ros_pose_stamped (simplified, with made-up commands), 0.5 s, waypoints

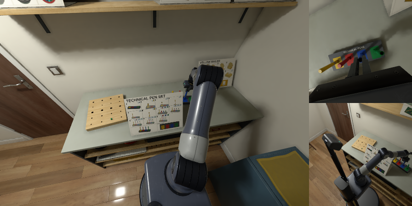R 651 -265 968, 26 -4 -97, -11 -99 1, 12. Base. Head -9 49. Camera 18 140 1598, 64 -11 -76, -16 -99 0
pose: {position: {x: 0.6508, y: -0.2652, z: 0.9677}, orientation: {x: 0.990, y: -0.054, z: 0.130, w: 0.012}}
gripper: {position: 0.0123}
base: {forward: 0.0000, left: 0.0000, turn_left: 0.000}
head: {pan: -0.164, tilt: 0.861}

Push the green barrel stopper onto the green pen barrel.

pose: {position: {x: 0.6507, y: -0.2652, z: 0.9667}, orientation: {x: 0.990, y: -0.054, z: 0.129, w: 0.012}}
gripper: {position: 0.0303}
base: {forward: 0.0000, left: -0.0001, turn_left: 0.000}
